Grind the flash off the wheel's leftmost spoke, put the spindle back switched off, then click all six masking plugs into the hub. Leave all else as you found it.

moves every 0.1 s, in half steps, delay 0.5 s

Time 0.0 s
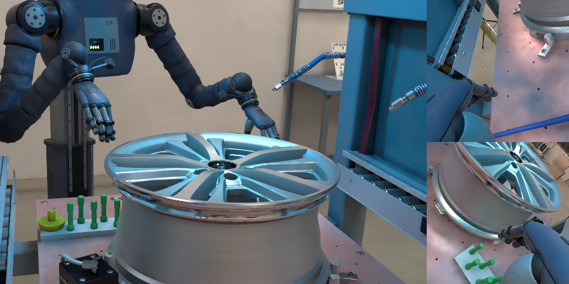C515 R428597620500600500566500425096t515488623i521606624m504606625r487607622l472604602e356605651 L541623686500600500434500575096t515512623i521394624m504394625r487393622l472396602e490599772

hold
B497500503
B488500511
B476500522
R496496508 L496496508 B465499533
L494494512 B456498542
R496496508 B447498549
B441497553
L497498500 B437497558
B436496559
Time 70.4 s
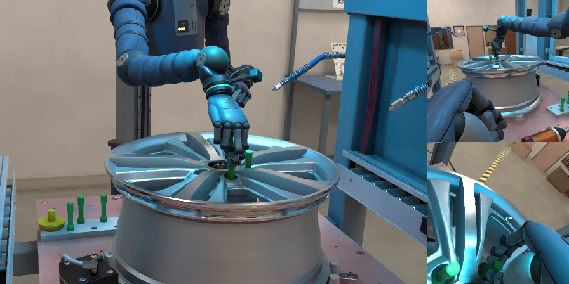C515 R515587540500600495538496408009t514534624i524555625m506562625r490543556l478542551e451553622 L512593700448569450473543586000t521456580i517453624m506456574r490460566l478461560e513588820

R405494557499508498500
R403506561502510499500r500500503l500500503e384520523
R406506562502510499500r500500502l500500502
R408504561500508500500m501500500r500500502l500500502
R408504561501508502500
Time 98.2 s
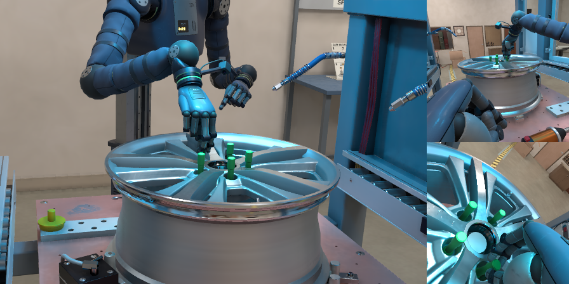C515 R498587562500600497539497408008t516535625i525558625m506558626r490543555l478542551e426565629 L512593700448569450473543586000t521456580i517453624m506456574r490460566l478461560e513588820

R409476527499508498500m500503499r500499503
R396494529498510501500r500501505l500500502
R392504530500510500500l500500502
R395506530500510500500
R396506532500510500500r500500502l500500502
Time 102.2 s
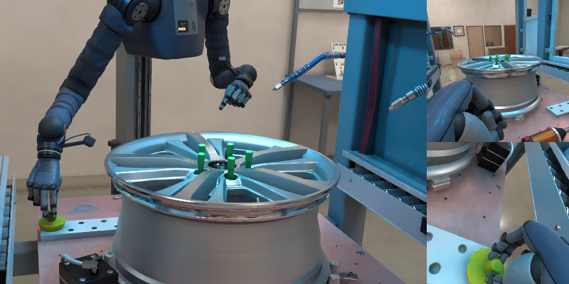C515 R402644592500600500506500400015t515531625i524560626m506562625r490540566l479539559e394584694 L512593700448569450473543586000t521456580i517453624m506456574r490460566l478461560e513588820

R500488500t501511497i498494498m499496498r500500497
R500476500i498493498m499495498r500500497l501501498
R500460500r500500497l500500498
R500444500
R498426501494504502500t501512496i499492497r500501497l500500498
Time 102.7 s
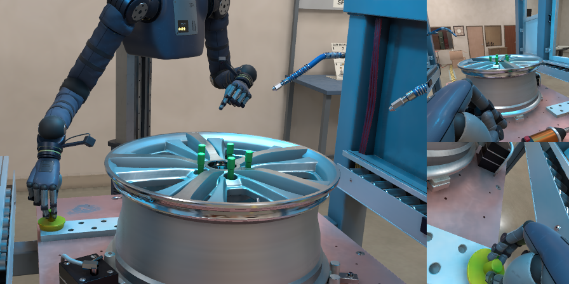C515 R402644592500600500506500400013t515532624i524559626m507561625r490540564l479539558e394584694 L512593700448569450473543586000t521456580i517453624m506456574r490460566l478461560e513588820

R496410505488508504500t502514496m500495498l500501498
R496404508479512506500t502515495i498491497m500494498r500501498l500501498
R500406507476516508500t502515495r499501498
R514406499477514510500m500494497l500501499
R529406488481510512500r500501499l500501499
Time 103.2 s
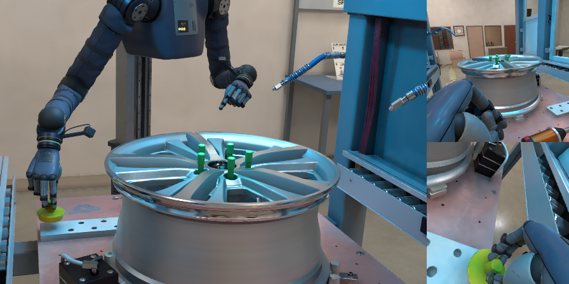C515 R402634592499600499506499400012t515532624i524559626m506560625r490540560l479539554e392583696 L512593700448569450473543586000t521456580i517453624m506456574r490460566l478461560e513588820

R544412479487504513500
R555416470493498513500
R560418467498496514500
R562422465500494513500
R566424465497494512500
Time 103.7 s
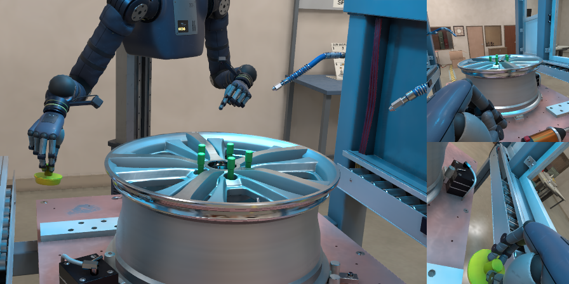C515 R403610592492598482496482402011t515533624i524559626m506561625r490542557l478541552e395584702 L512593700448569450473543586000t521456580i517453624m506456574r490460566l478461560e513588820

R570428466497496512500
R577438466500494510500
R584450466504490505500
R592464465509488498500
R594476465512486493500
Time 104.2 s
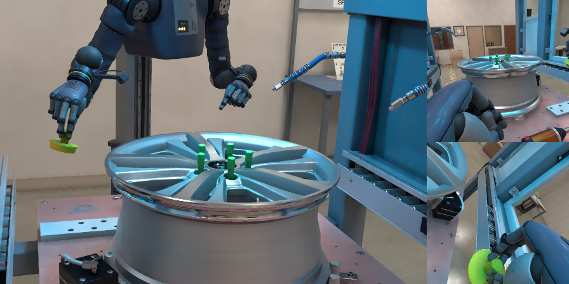C515 R418585583480595475500474403011t515533624i524559626m506560625r490542556l478541551e399586680 L512593700448569450473543586000t521456580i517453624m506456574r490460566l478461560e513588820

R597486466513484490500e545478428
R598492467511484491500
R598494470511486491500
R600494469513486490500
R601494468513484490500
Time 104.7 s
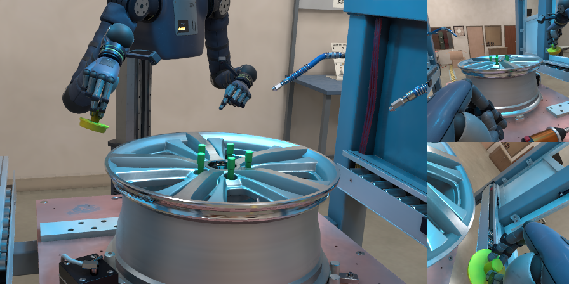C515 R439572575477594475508476403011t515533624i524559626m506560625r490542556l478541551e407582658 L512593700448569450473543586000t521456580i517453624m506456574r490460566l478461560e513588820

R598496467511484489500
R598496467511484489500
R600496469510484490500
R600496469511486491500
R598498470511486491500
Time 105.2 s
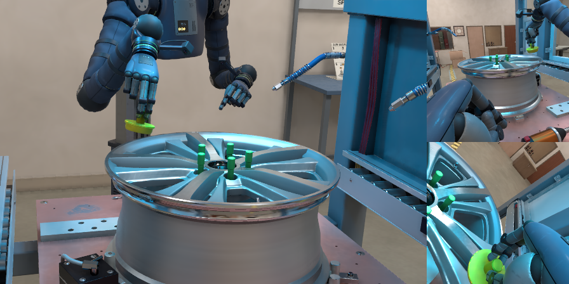C515 R466570567486598485520487403011t515533624i524559626m506560625r490542556l478541551e422576641 L512593700448569450473543586000t521456580i517453624m506456574r490460566l478461560e513588820

R585504473508488491500
R569512478505492494500
R546518485502496496500
R526516491
R510510497
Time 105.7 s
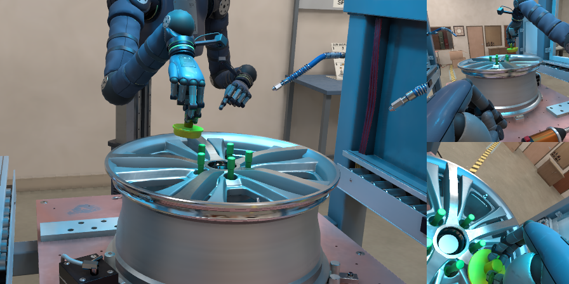C515 R493569559495600495533497405011t515533624i524559626m506560625r490542556l478541551e442567631 L512593700448569450473543586000t521456580i517453624m506456574r490460566l478461560e513588820

hold
R501500502
hold
R501502502499500498500
R500508503494500492500
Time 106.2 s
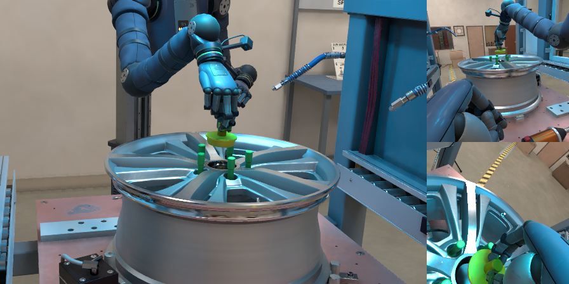C515 R510572553499600500538500408011t515533624i524559626m506560625r490542556l478541551e454562628 L512593700448569450473543586000t521456580i517453624m506456574r490460566l478461560e513588820

R496518505489500489500
R496532505487500487500
R495542504490500490500i498490496m500494498r499501499
R500546503
R501542502499500498500
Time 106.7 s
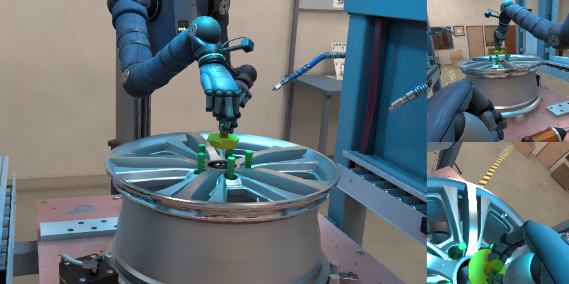C515 R510573554501600499538499408011t515533624i524559626m506560625r490542556l478541551e454562628 L512593700448569450473543586000t521456580i517453624m506456574r490460566l478461560e513588820

R500534500
R500524500
R501516502
hold
hold
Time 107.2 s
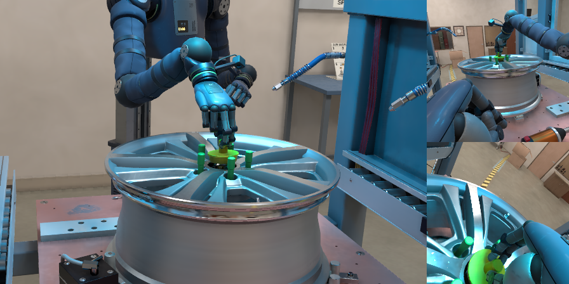C515 R510583554509599491538488408011t515533624i524558625m506561625r490543556l478541551e448571635 L512593700448569450473543586000t521456580i517453624m506456574r490460566l478461560e513588820

Rt502510497i498492497m500495498
R500500500t501504499i499497499m500498499
Rt500499500i500501500m500501500
R501496502t500498500i500502500m500502500
R500486500504500505500t500497500i500503500m500503500
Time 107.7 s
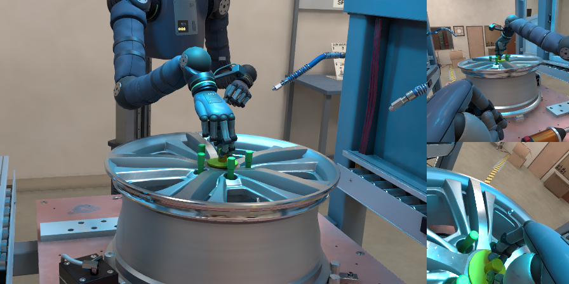C515 R510587554509599491538488408011t514533624i524558625m506561625r490543556l478541551e447572636 L512593700448569450473543586000t521456580i517453624m506456574r490460566l478461560e513588820

R502474499506500508500t500496500i500504500m500504500
R502466499509500508500t501493500i500509500m500507500r500498504l500499502
R502466499510500510500m500505500r500499504l501498505
R502474499509500508500r500498507l500499504
R500484500505500506500i500501500
R500492500502500503500r500500503l500500502
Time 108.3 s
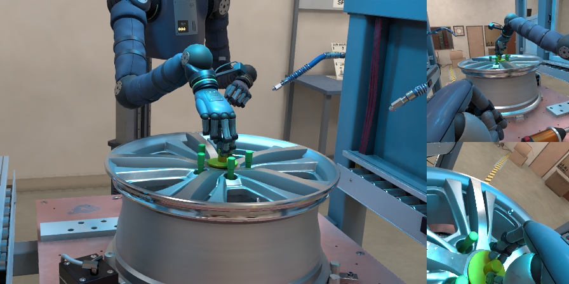C515 R510585554507600493538491408018t514530624i524562626m506564625r490543556l478541551e448572635 L512593700448569450473543586000t521456580i517453624m506456574r490460566l478461560e513588820

R500496500r500500502
Rr500500502
Rr500500502l501500502
Ri500501500
Rt515507501i500510501m500505502r500500502
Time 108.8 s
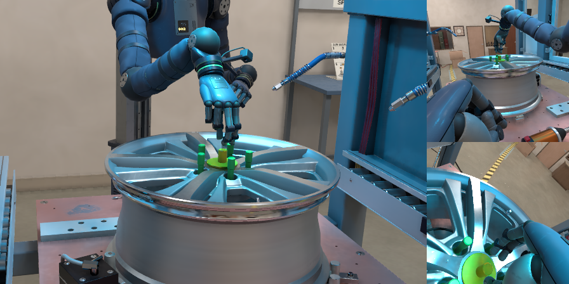C515 R510578554500600500539500408031t515524624i524570626m506570625r490540563l478540556e452565630 L512593700448569450473543586000t521456580i517453624m506456574r490460566l478461560e513588820

Rt539524493i502535497m500523504r500498515l500499505
Rt549544478i503560482m500557496r497523547l497506530
Rt535557462i502556474m499570479r493574548l487540545
Rt502559456i500534477m498549479r493603511l479576523
Rt489538471i500515486m498521485l485574495
Rt489516489i500504496m499509492r500526487l495538486
Rt496500501i497494507m500498502r500502499l500508494
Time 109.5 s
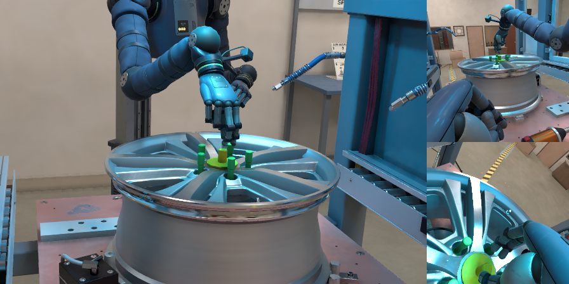C515 R510578554500600500538500408035t533531624i525584626m506578628r490539570l479539560e453565630 L512593700448569450473543586000t521456580i517453624m506456574r490460566l478461560e513588820

Rt497487509i491463526m499463518r501477514l500492506
Rt489473513i490431528m500413506r504428510l506460514
Rt478460508i495424516m502407469r507408474l515429493
Rt469458497i500445501m503440452r506434452l516435465
Rt477469493i501476496r503475458l505465460
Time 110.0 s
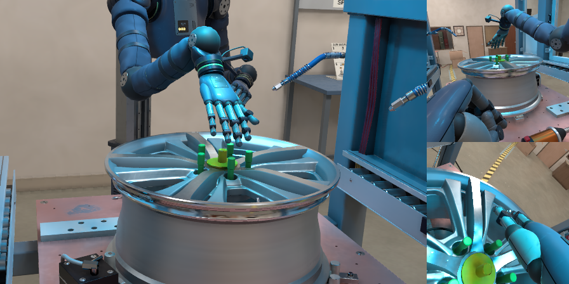C515 R510578554500600500538500408028t560602575i527642599m504648607r483640602l460618590e453565630 L512593700448569450473543586000t521456580i517453624m506456574r490460566l478461560e513588820

Rt487484495i500492498r501497483l504493476
Ri500498500m500500494r500499493l503500491
Rt498498499i500498499m500500496r500500495
R498508497t498498499r500500497
R495518494
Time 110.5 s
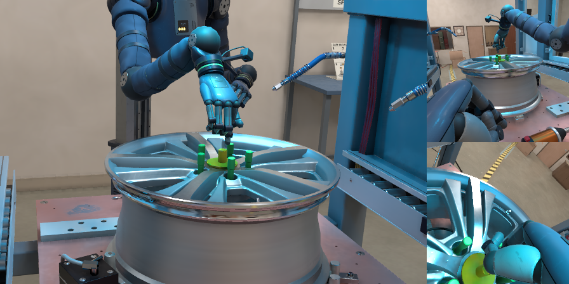C515 R510578554500600500538500408000t536563586i517556627m506547589r489543587l472546586e453565630 L512593700448569450473543586000t521456580i517453624m506456574r490460566l478461560e513588820

R496524495
R499528498t499500500
R500534500i500502501
R500536503i500502501
R500540503i500502501
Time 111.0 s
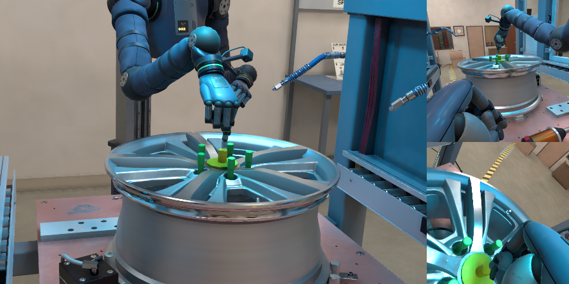C515 R510579554500600500538500408000t523545581i517547624m506543574r490540566l477538560e453565630 L512593700448569450473543586000t521456580i517453624m506456574r490460566l478461560e513588820

R501534502i499503501
R501508502i499503501
R496482498
R471472479i499502501
R446476466i500501500
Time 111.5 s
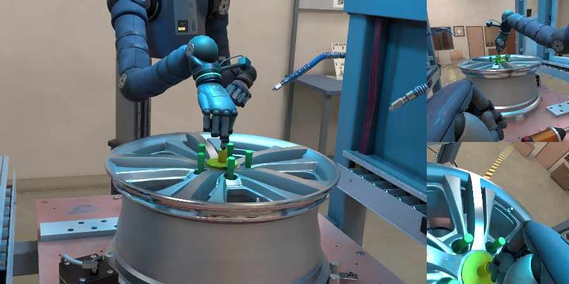C515 R510583553501600498538498408000t522544580i518545624m506543574r490540566l478538560e451566631 L512593700448569449473543586000t521456580i517453624m506456574r490460566l478461560e513587820

R440494465i500499500
R452508471
R477522483
R495530494
R503538500500500500500
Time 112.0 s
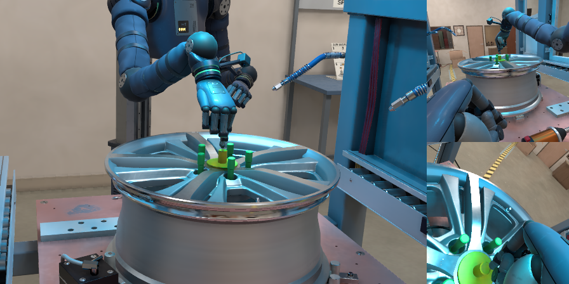C515 R507581551500600500538500408000t521544581i517549625m506543574r490540566l478538560e451565630 L513593699448569450473542586000t521456580i517453624m506456574r490460566l478461560e513588820

R500542503i500501500
R498542504i499506502
R497536500i499508503
R499508498i499508503
R505480496i498509503
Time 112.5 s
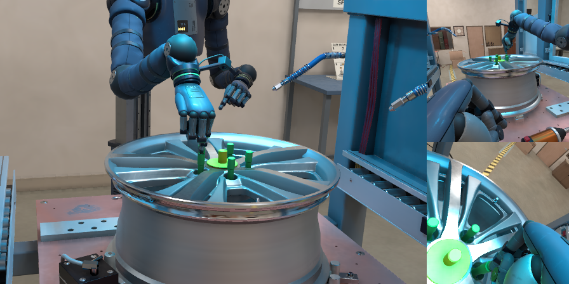C515 R498583544500600500539500408000t521544581i518546624m506543574r490540566l478538560e446564628 L512593700448569450473543586000t521456580i517453624m506456574r490460566l478461560e513588820

R541472484
R572474475i500501500
R578492480i500499500
R563506484
R534520489i500498500
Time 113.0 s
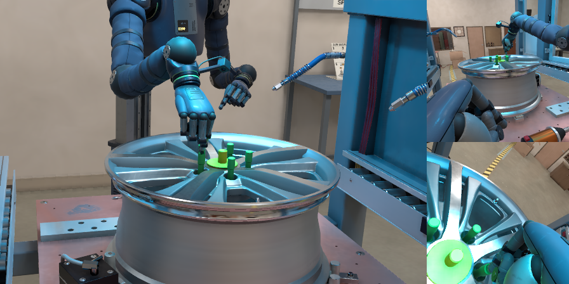C515 R498583545501600499538499408000t521544581i518545623m506543574r490540566l478538560e446564628 L512593700448569449473543586000t521456580i517453624m506456574r490460566l478461560e513588820

R511528494
R498536497
R496542501
R498544504
R500538503
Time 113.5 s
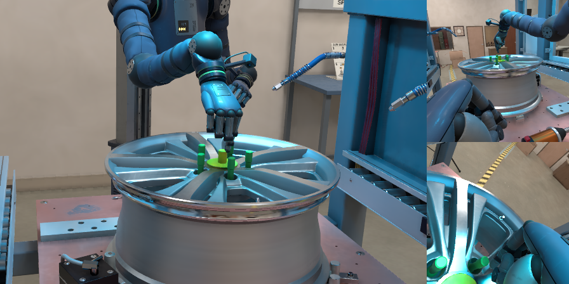C515 R514581540500600500539500408000t521544581i517550625m506543574r490540566l478538560e460554625 L513593700448569449473543586000t521456580i517453624m506456574r490460566l478461560e513588820

R500510500
R497482500i500503501
R499476498
Ri500501500
Ri499500500
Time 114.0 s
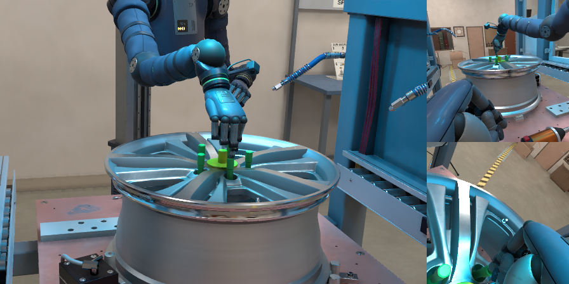C515 R514583539502600498538497408000t521544580i517546624m506543574r490540566l478538560e460554625 L512593701448569449473543586000t521456580i517453624m506456574r490460566l478461560e513587820

hold
Ri500502501
Ri500501500
R499502496
R499502498
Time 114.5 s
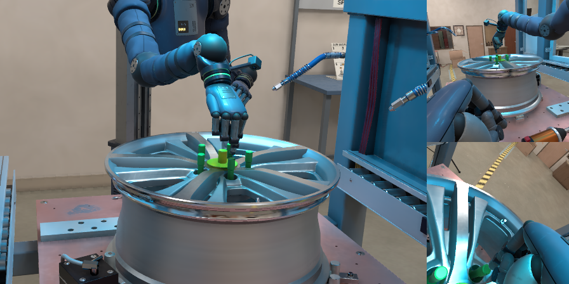C515 R514580539500600500538500408000t521544580i518547624m506543574r490540566l478538560e460553625 L512593700448569450473543586000t521456580i517453624m506456574r490460566l478461560e513588820

R500500500i500502501
Ri500502501
hold
hold
R524496532
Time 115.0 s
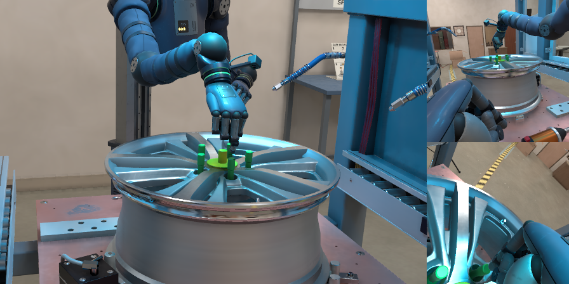C515 R514580539500600500539500408000t521544580i518546624m506543574r490540566l478538560e460553624 L512593700448569450473542586000t521456580i517453624m506456574r490460566l478461560e513588820

R547492565
R551498569
R540510552
R522522529
R506530508
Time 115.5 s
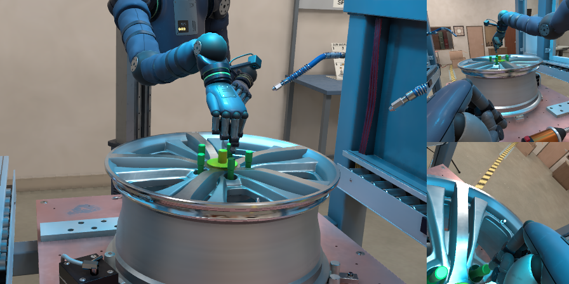C515 R514580539500600500538500408000t521544581i518548625m506543574r490540566l478538560e461554625 L512593700448569450473543586000t521456580i517453624m506456574r490460566l478461560e513588820

R498538497
R496544498
R497546502
R498540501i499505502
R500512500i498505502
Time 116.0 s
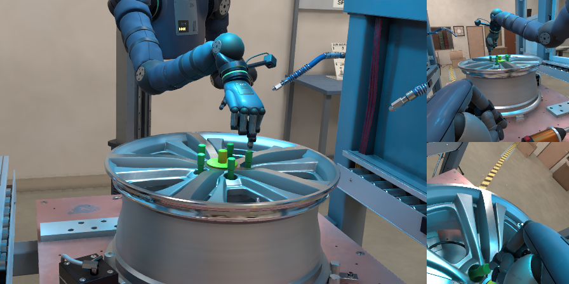C515 R524582553500600500538500408000t521544581i518548625m506543574r490540566l478538560e463560630 L513593700448569450473543586000t521456580i517453624m506456574r490460566l478461560e513588820

R495484504i498506502
R475474529i498505502
R453474561i499502501
R451492571i500499500
R461506558
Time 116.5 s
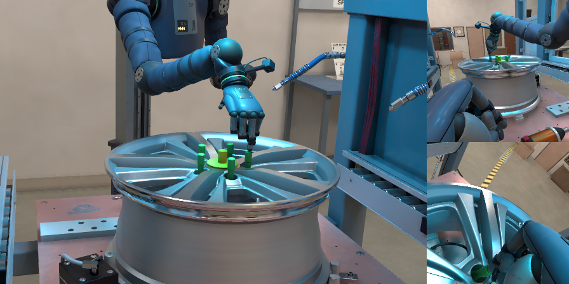C515 R524583553502600498538497408000t521544580i518544623m506543574r490540566l478538560e463561631 L512593701448569449473543586000t521456580i517453624m506456574r490460566l478461560e513587820

R480522530
R498532507
R503538498
R500540500
R497540502i500502501
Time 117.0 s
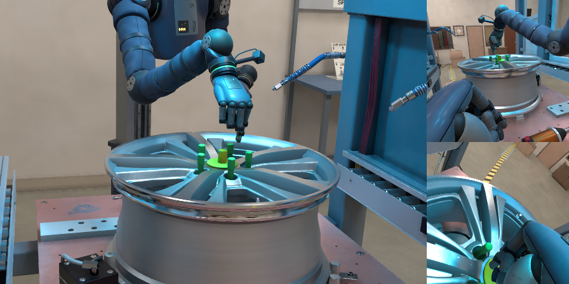C515 R517580563500600499538499408000t521544580i517549625m506543574r490540566l478538560e455568634 L512593700448569450473543586000t521456580i517453624m506456574r490460566l478461560e513588820

R500534503
R503510500i499503501
R496484498i499504501
R463474488i499504501
R426474479i500502501
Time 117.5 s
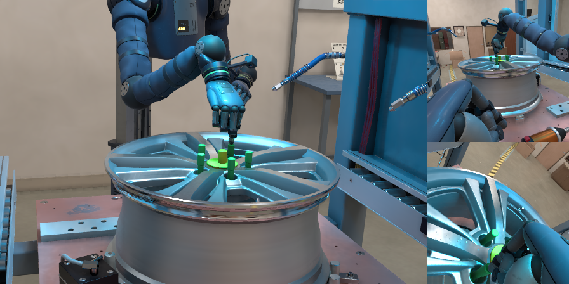C515 R514583566502600498538497408000t521544580i518544623m506543574r490540566l478538560e451572637 L512593701448569449473543586000t521456580i517453624m506456574r490460566l478461560e513587820

R420492481i500499500
R435508484
R466524488
R494530495
R504534499
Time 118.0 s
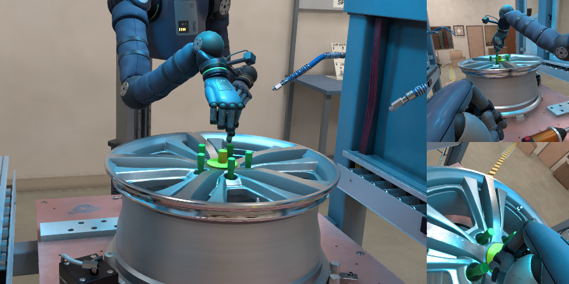C515 R509580564500600500538500408000t521544581i517549625m506543574r490540566l478538560e447571635 L513593699448569450473542586000t521456580i517453624m506456574r490460566l478461560e513588820

R502540503
R498542504
R498534501i499505502
R500510500i499505502
R502484499
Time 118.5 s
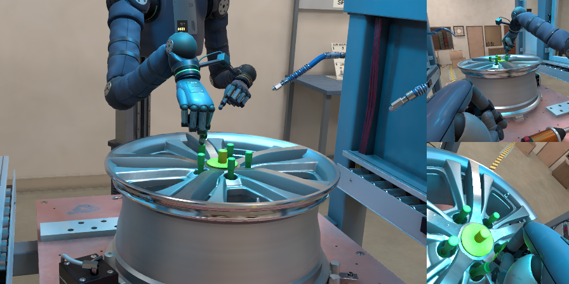C515 R498583561501600500539499408000t521544581i517546624m506543574r490540566l478538560e441573636 L512593700448569450473543586000t521456580i517453624m506456574r490460566l478461560e513588820

R502480499
R501484502i500501500
Ri500498500
hold
hold
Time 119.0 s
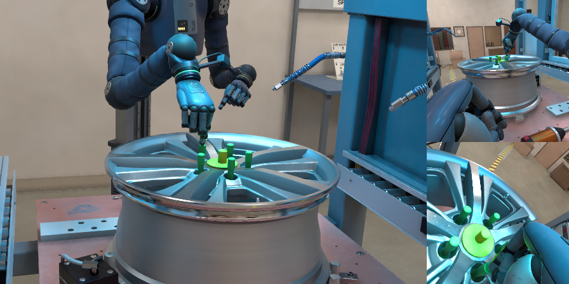C515 R498583561501600499538499408000t521544581i517547624m506543574r490540566l478538560e441573636 L512593700448569449473543586000t521456580i517453624m506456574r490460566l478461560e513588820

hold
R497482500
R488458507
R463450521496506498500
R437458533490510497500
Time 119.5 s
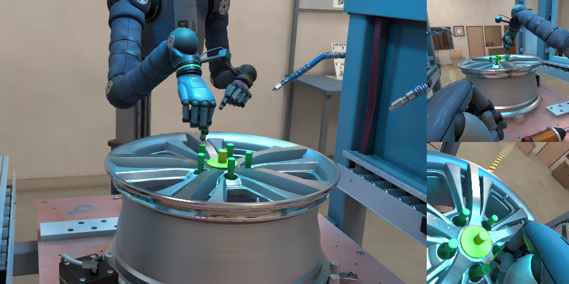C515 R498580562500600500539500408000t521544581i517547624m506543574r490540566l478538560e442572635 L512593700448569450473543586000t521456580i517453624m506456574r490460566l478461560e513588820

R422468540488512497500
R416474542489512496500
R415476540490512497500
R421478538492510499500
R433482534492510499500
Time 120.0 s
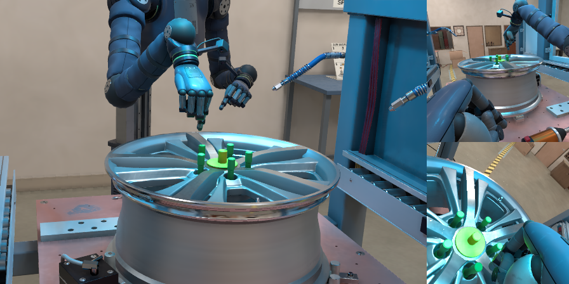C515 R494573563501600499537499407000t521544581i517547624m506543574r490540566l478538560e440571634 L513593700448569450473543586000t521456580i517453624m506456574r490460566l478461560e513588820

R446486529493508498500
R462490519496506498500
R474494512498504501500
hold
R497498502
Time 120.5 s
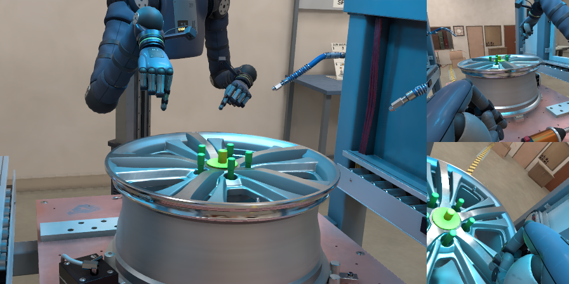C515 R472566573504599487526487404000t521544581i517547624m506543574r490540566l478538560e425578642 L512593700448569450473543586000t521456580i517453624m506456574r490460566l478461560e513588820

R500498500500500500500
hold
hold
hold
hold
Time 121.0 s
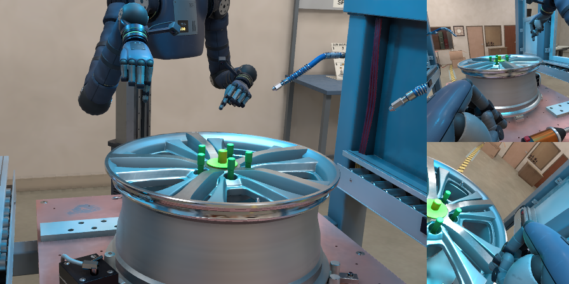C515 R463563577504599483521483404000t521544581i517547624m506543574r490540566l478538560e420580647 L512593700448569450473543586000t521456580i517453624m506456574r490460566l478461560e513588820

hold
hold
hold
hold
hold
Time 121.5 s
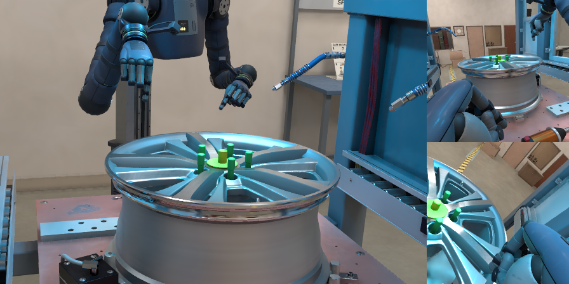C515 R463563577504599483521483404000t521544581i517547624m506543574r490540566l478538560e420580647 L512593700448569450473543586000t521456580i517453624m506456574r490460566l478461560e513588820

hold
hold
hold
hold
hold
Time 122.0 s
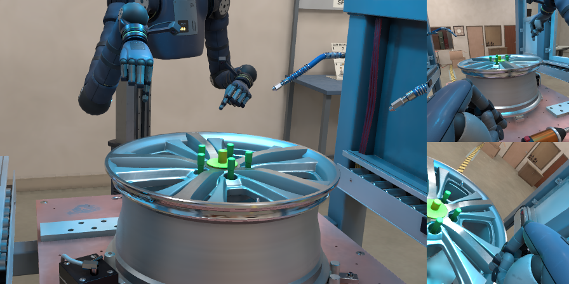C515 R463563577504599483521483404000t521544581i517547624m506543574r490540566l478538560e420580647 L512593700448569450473543586000t521456580i517453624m506456574r490460566l478461560e513588820

done
